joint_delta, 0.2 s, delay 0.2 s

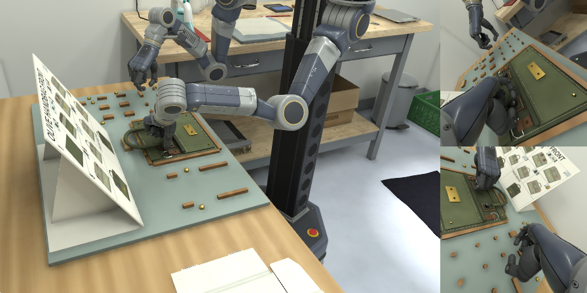R joints 74 17 -52 123 33 -98 -18, 400 -274 72, 0 0 -100, 96 26 0, 11, tips 17 28 106, 18 66 108, 6 43 74, -10 40 66, -22 39 59. L joints -1 53 -33 54 64 -94 -78, 512 -29 23, -1 0 -100, 34 94 -1, 6, tips 10 -32 106, 26 -62 108, 7 -45 70, -10 -42 62, -22 -41 56. Torso joints 554. Base. Camera 1077 736 640, -60 -58 -55, -72 70 4

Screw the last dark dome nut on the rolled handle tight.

R500500500500500500500501t500500501i500500500m500500500r500500499l500500500 L500500500500500500500496t509497499i493505499m500500500r500500499l500500500 B500500500
